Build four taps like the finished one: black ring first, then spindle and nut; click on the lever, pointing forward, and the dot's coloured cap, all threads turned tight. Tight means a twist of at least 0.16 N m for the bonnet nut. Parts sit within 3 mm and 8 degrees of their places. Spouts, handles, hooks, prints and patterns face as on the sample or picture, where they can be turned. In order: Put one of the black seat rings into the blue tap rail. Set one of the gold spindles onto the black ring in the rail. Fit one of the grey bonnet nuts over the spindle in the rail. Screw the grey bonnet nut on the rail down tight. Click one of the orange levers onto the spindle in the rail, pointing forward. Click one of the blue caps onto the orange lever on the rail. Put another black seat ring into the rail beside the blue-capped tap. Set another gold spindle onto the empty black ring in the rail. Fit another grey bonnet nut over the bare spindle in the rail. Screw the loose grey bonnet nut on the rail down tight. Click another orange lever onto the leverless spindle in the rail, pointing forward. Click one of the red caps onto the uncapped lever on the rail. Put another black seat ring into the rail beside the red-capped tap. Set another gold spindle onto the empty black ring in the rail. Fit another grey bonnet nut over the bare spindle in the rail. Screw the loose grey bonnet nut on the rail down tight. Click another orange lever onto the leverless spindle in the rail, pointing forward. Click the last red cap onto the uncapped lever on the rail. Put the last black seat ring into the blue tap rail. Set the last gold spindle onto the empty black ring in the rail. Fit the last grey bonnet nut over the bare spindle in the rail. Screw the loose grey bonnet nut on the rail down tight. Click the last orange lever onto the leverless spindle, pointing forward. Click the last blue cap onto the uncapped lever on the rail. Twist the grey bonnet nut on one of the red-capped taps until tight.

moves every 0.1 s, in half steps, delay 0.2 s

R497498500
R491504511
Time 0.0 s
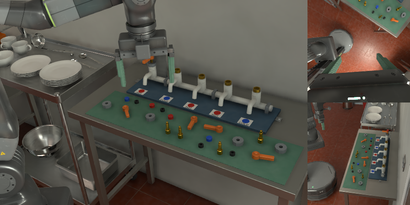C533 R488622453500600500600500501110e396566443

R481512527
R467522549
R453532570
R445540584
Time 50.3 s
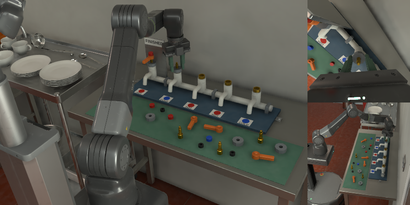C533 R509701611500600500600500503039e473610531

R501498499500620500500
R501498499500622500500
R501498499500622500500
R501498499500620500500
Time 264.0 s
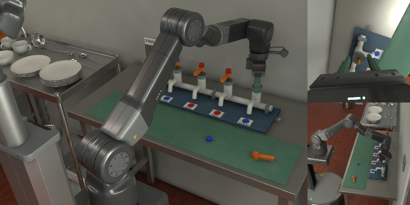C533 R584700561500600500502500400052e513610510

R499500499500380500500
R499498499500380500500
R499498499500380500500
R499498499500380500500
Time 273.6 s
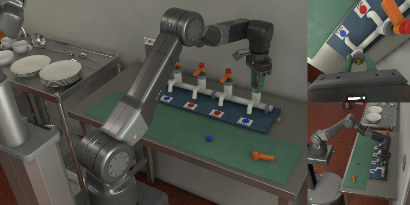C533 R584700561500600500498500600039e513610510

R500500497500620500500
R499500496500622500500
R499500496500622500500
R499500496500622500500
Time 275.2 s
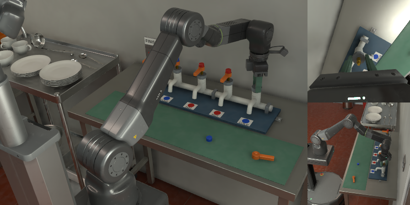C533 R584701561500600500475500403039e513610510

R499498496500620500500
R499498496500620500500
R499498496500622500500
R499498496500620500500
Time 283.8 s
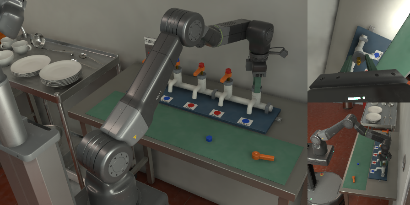C533 R583701561499600500487500401039e513610510

R499500499500502500511
hold
hold
hold
hold
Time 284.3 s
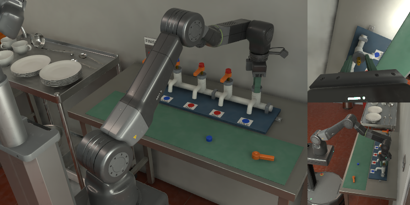C533 R583701561499600500486500401050e513611510

hold
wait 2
R499476499
R499452499499500499500
R499422499
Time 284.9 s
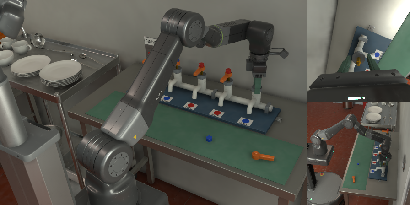C533 R584701561499600500486500401050e513610510

R496406496
R493416476501490499500
R487448452500474500474
R482492426500450500500
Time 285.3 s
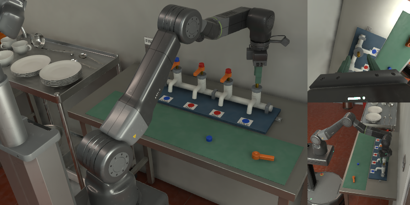C533 R583683559500600500488500401050e510604506

R479528409500428500500
R476548401500416500500
R475550399500412500500
R475550399500412500500
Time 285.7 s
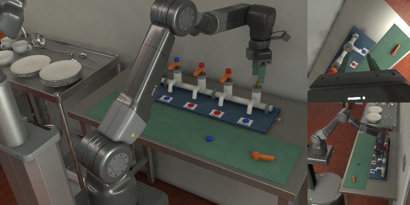C533 R580686541500600500535500406029e506593495

R475550399500412500500
R475550399499412499500
R475550399499412499500
R475550399497412500500
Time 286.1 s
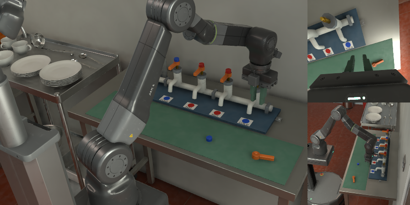C533 R576696523500600501580501440024e505588486

R475548402499414501500
R478544413500424500500
R482538429500438500500
R487530452499462499500
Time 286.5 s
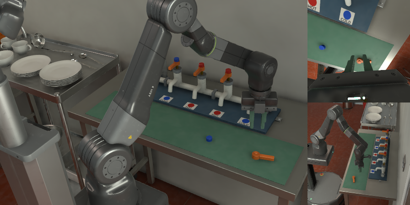C533 R571707501500600500600500499024e507586479

R491522473
R493514487500498500500
R497508494
R499504499
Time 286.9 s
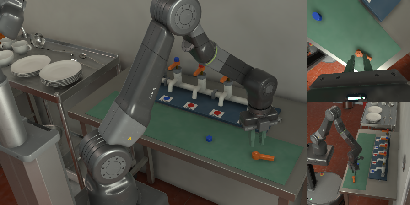C533 R569713492500600500598500522024e509586477

hold
R497498500
hold
hold
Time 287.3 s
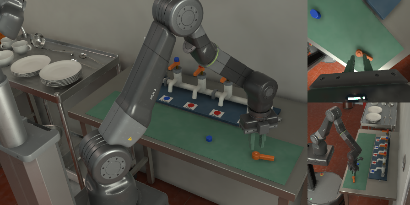C533 R569714492500600500598500522024e509587477

hold
hold
R497500500
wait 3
R499512499
R499526499
R499528499
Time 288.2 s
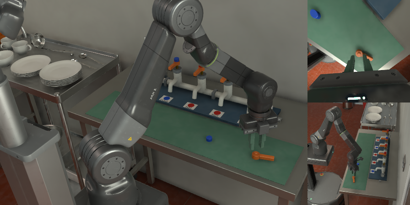C533 R569716492500600500598500522024e510587478

R497522500
R497514500
R497510500
hold
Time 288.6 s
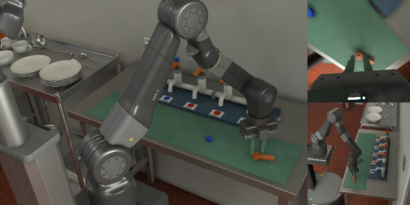C533 R569721492500600500598500522024e513590479

hold
R497498500500500500476
hold
R499500499
hold
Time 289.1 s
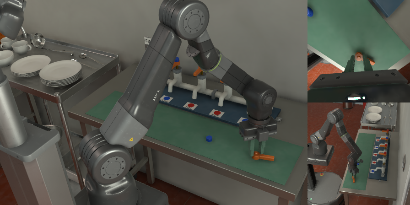C533 R569722492500600500598500522016e513590479

hold
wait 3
R498482507
R501466518500504500500
R508452543499526499500
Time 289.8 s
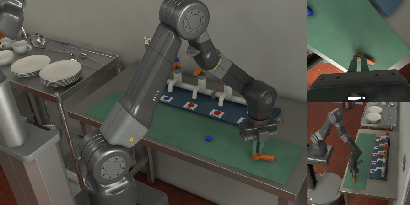C533 R570721493499600500598500522011e513590479

R513446565499552499500
R515442582500568500500
R518442588500574500500
R518444588500576500500
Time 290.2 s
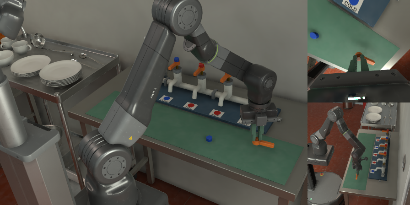C533 R572710505500600500599500489011e508588483

R517444589501574499500
R517444589501574499500
R520444589501576499500
R520448589500576500500
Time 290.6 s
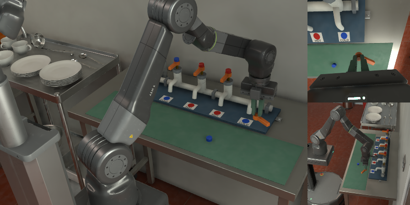C533 R576698525500600500579500439011e506590489

R519450592501574501500
R518458594501574499500
R519466592501572499500
R515478580500562500500
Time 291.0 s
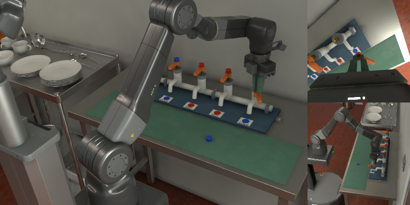C533 R580688544500600500535500406011e507596498

R513488562500548500500
R509496544501528499500
R505500528501512499500
R503502514
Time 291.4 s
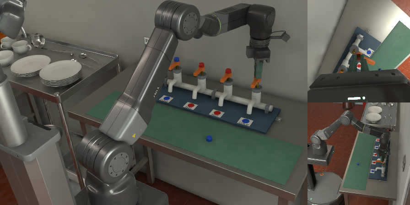C533 R583685559500600499500499400011e510604506

R498504507
hold
hold
R499498499
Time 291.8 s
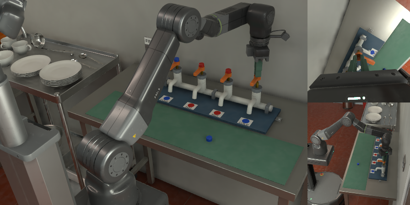C533 R583686561500600500499500400011e510606508

hold
R499498499500502500500
hold
R499502499
R500510500500504500500
R501516499
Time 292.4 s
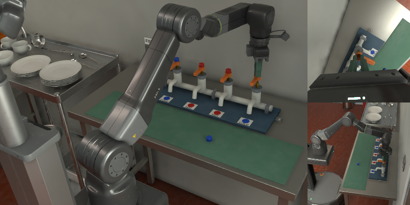C533 R584686561500600500498500400011e511606508

R499516499
R497516497
R499520499
R499526499
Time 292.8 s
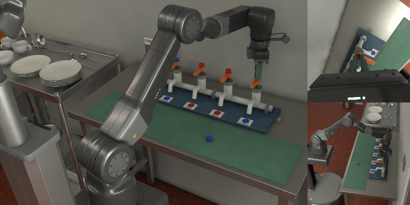C533 R584689561500600500496500400011e511607508

R499536499
R499544499
R499548499
R499534499
